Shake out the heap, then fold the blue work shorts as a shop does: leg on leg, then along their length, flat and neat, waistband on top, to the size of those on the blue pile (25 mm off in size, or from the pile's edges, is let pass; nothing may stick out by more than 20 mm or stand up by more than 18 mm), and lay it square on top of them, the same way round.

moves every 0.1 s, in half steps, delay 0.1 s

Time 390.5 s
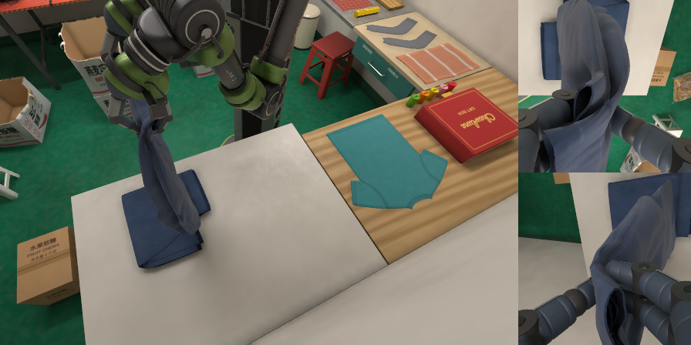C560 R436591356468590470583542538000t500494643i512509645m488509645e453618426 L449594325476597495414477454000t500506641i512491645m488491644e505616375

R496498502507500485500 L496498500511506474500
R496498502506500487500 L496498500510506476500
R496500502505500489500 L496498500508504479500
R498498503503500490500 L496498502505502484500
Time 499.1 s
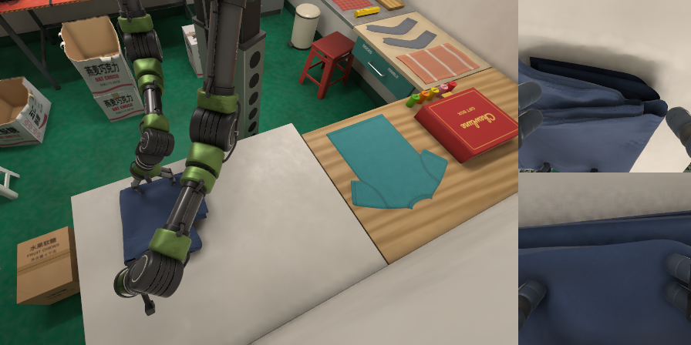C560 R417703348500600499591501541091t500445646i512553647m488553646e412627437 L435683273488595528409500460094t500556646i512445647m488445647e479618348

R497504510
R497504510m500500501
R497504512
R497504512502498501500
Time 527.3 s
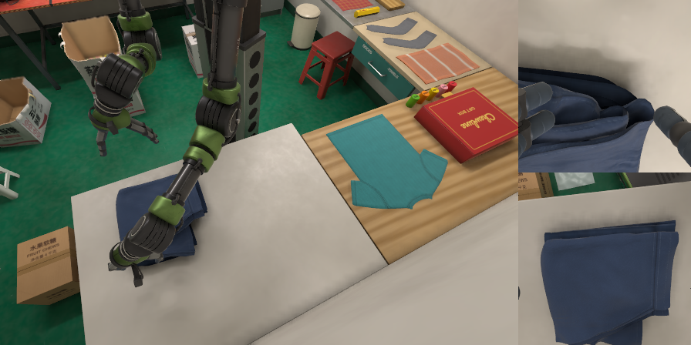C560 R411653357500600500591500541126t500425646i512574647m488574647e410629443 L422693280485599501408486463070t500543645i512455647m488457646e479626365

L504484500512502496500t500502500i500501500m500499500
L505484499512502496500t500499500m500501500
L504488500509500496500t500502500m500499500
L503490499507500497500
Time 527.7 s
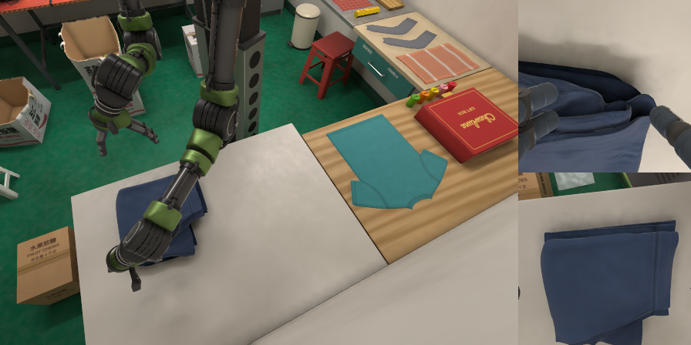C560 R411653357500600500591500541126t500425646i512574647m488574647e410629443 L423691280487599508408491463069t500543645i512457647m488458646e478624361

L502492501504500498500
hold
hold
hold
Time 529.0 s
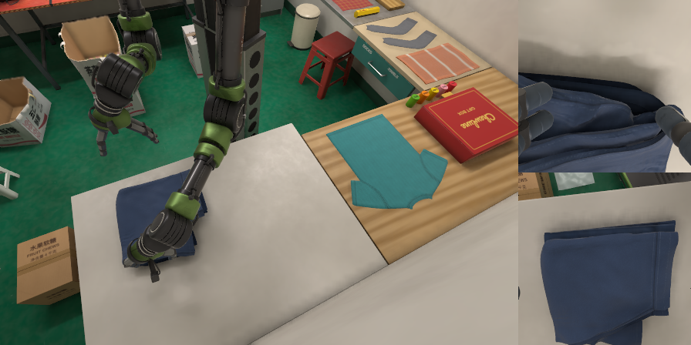C560 R411653357500600500591500541126t500425646i512574647m488574647e410629443 L433696283482598495409482463079t500549646i512453647m488453646e485629374

L515520509
L506520506
L501520505
L501518503
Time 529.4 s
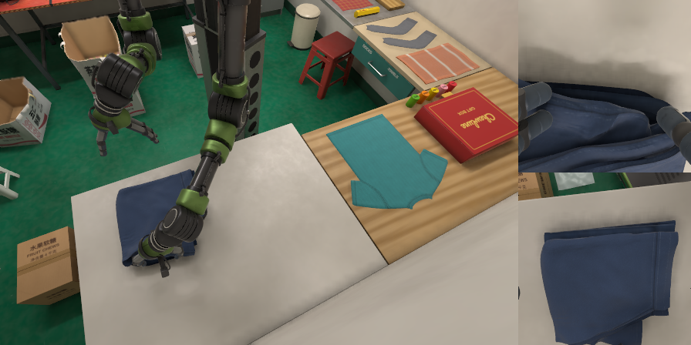C560 R411653357500600500591500541126t500425646i512574647m488574647e410629443 L435699284481598492409479463079t500549646i512452647m488453646e486629376

L501514503
L501510503
L501508505
L500504504
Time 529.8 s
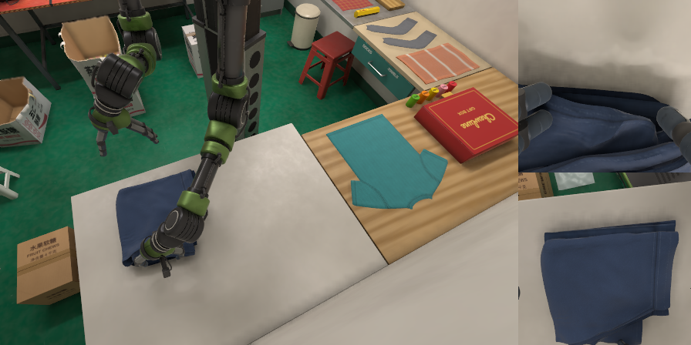C560 R411653357500600500591500541126t500425646i512574647m488574647e410629443 L435702284481598492409479463079t500549646i512452647m488452646e486629376

L496502502
L493500503m500499500
L491500504
L491500504
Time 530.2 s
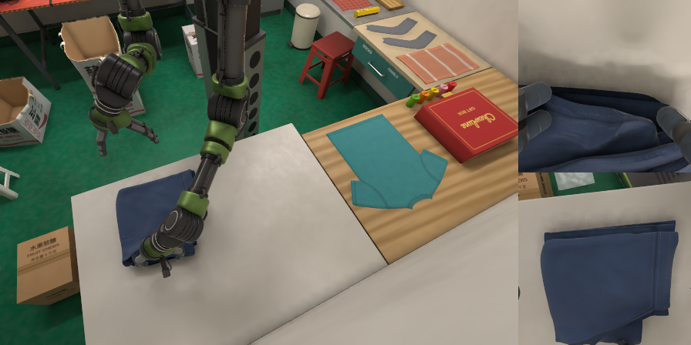C560 R411653357500600500591500541126t500425646i512574647m488574647e410629443 L434702285481598492409480463080t500549646i512452647m488451646e485629375

L488500504
L488500504m500501501
L488500504m500502501
Lm500503501
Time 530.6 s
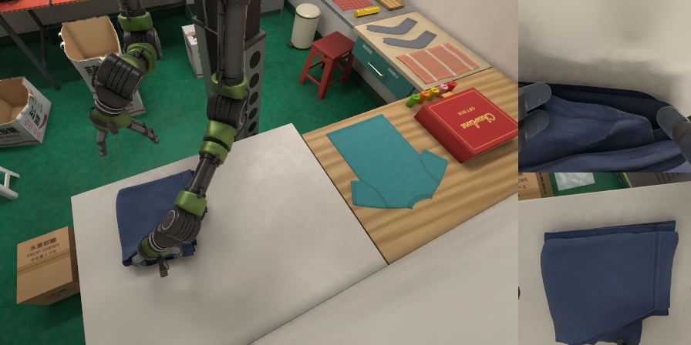C560 R411653357500600500591500541126t500425646i512574647m488574647e410629443 L432702285481598492409480463081t500549646i512452647m488449646e485629375

L493500503m500501501
L496498502m500504500
L498494503499500502500t500499500i500501500m500505500
L498486503t500496500i500503500m500503500
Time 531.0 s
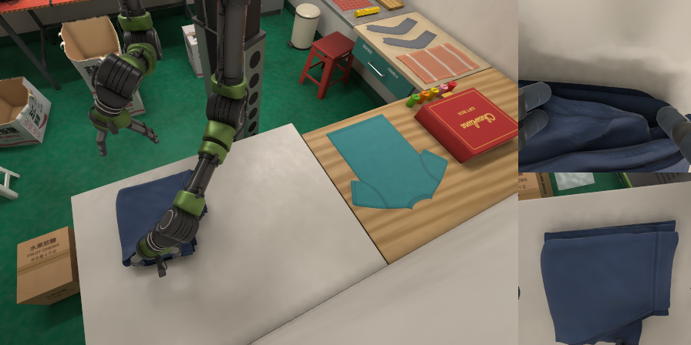C560 R411653357500600500591500541126t500425646i512574647m488574647e410629443 L432702285481598493409480463080t500549646i512452647m488451646e485629375

L501478503t500498500m500503500
L501470503t500496500i500503500m500503500
L502470504t500491500i500508500m500508500
L495472504502500497500t500499500i500501500m500501500
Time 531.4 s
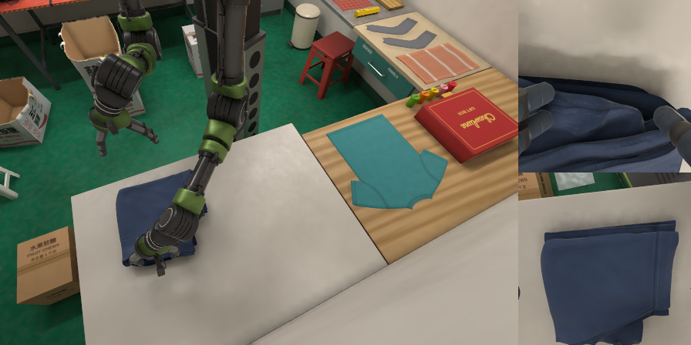C560 R411653357500600500591500541126t500425646i512574647m488574647e410629443 L432698285481598492409479463071t500544646i512456647m488455646e485629376

L488480504506500494500t500491499i500508500m500507500
L481484500507502492500t500498500i500503500m500503500
L478486501509502494500t500493500i500505500m500505500
L480486502509502494500t500484497i500513498m500513498
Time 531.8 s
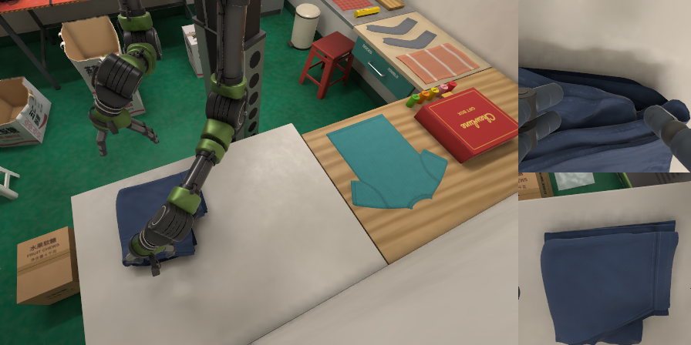C560 R411653357500600500591500541126t500425646i512574647m488574647e410629443 L429695285484599496409484463060t500538645i512461647m488460647e484629374

L480484502509500494500t500495500i500505500m500505500
L481486505510500492500i500504500m500505500
L479486504510500492500t500496500i500503500m500503500
L480486502509500494500t500488498i500508499m500509499
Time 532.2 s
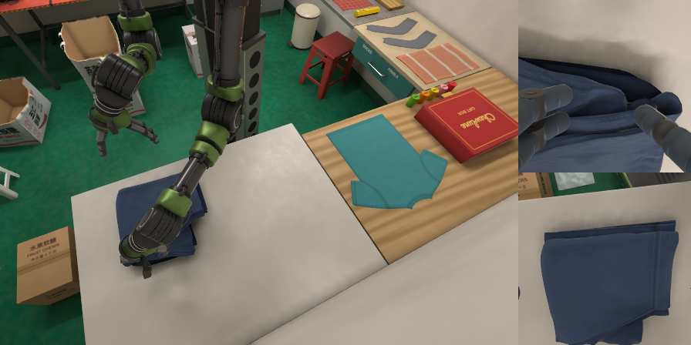C560 R411653357500600500591500541126t500425646i512574647m488574647e410629443 L426693285488599501408490462046t500531645i512468646m488467646e482628371

L482488503509502494500t500498500i500504500m500504500
L485490502t500500501
L489492503505500496500t500505502i500499501m500500501
Lt500503501
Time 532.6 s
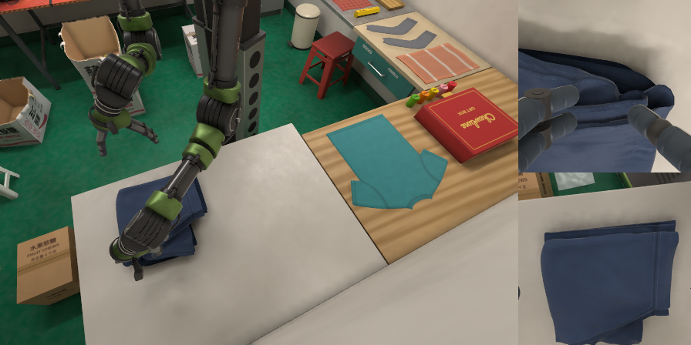C560 R411653357500600500591500541126t500425646i512574647m488574647e410629443 L424692285491599506407494463038t500527645i512472646m488471646e480627368

L498496503501500498500
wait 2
L499498502
hold
L498498503t500497500i500502500m500502500
L495500504498500499500t500494498i500504499m500504499
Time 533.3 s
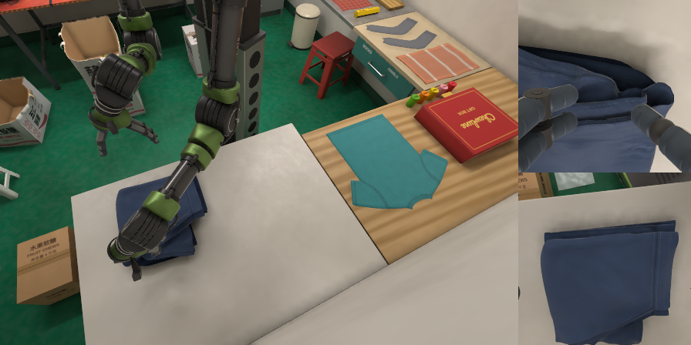C560 R411653357500600500591500541126t500425646i512574647m488574647e410629443 L423691285492599506407495463040t500529646i512472647m488472647e479626367

L490502508497500498500t500498500i500501500m500501500
L484506511496500495500t500493498i500506499m500506499
L477508514494500494500t500499501i500502501m500502501
L475510515494500491500t500495499i500504499m500504499
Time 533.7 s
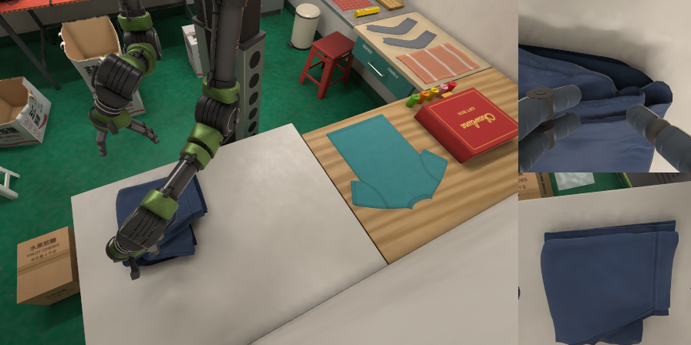C560 R411653357500600500591500541126t500425646i512574647m488574647e410629443 L421692286494600505407496463030t500523644i512476646m488476646e478627368

L473510517494500491500t500487496i500510497m500510497
L473510517494500491500t500499500i500502500m500502500
L477512514494500494500t500492498i500507499m500507499
L485516510496500495500t500505503i500499502m500499502
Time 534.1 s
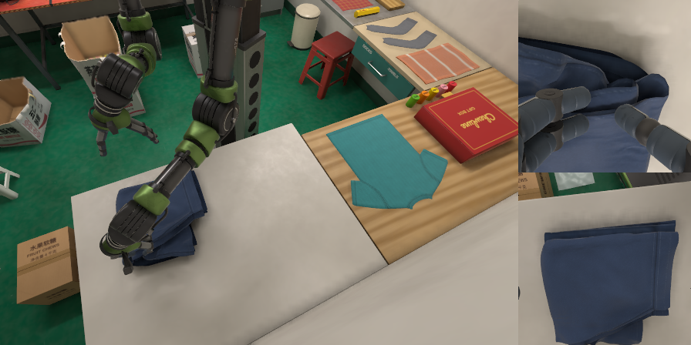C560 R411653357500600500591500541126t500425646i512574647m488574647e410629443 L417694288499600501407499463018t500517643i512481645m488482645e477627369

L494518506t500496500i500503500m500503500
L499518502t500504502i500498501m500498501
L499518502t500503501
L499520502m500498501
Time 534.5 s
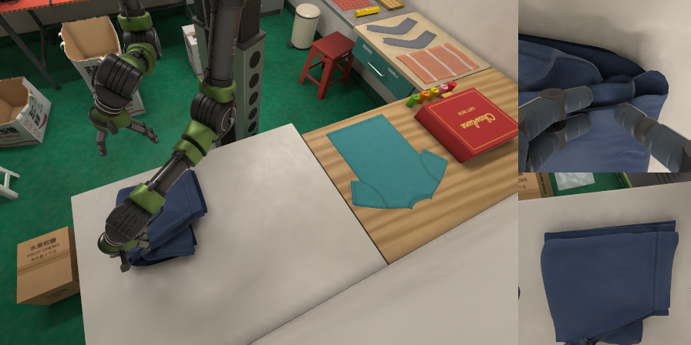C560 R411653357500600500591500541126t500425646i512574647m488574647e410629443 L416698289500600500407500463017t500517644i512482646m488483646e476626369

L499518502
L501518503
L501514503
L501512503
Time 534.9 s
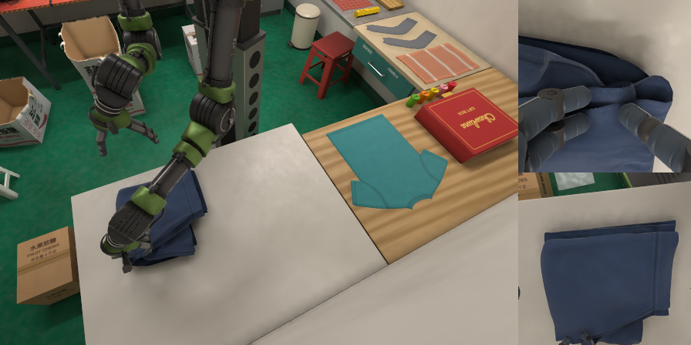C560 R411653357500600500591500541126t500425646i512574647m488574647e410629443 L416701289500600500407500463021t500519645i512481646m488481646e476626368

L499510502
hold
L497504501t500501501
L496502500m500499501
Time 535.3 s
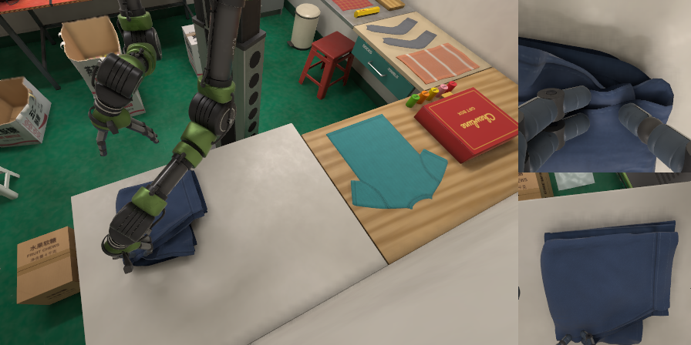C560 R411653357500600500591500541126t500425646i512574647m488574647e410629443 L415702289500600500407500463021t500519645i512481646m488482646e475626367

L495502501
L495502501t500501500
hold
L497502501
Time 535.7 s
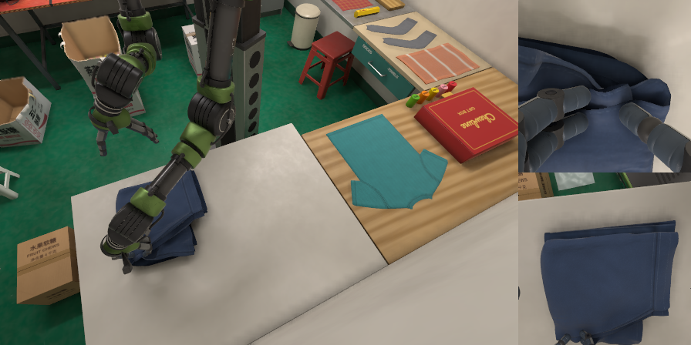C560 R411653357500600500591500541126t500425646i512574647m488574647e410629443 L415702289500600500407500463022t500520646i512481646m488480647e475626367

Lt500501500
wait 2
L499498502m500501499
L499494502t500501500
L499488502
